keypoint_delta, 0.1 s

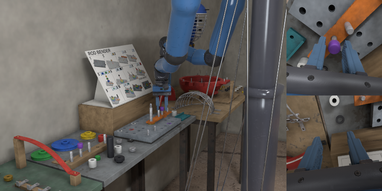R 121 364 1803, 0 100 0, -51 0 -86, 48. L 87 467 1654, 0 100 0, -100 0 0, 33. Base. Camera 546, -1 23 97, 100 2 0

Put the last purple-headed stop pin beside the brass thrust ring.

R500500500 L500489499501501501501501501 B500500500
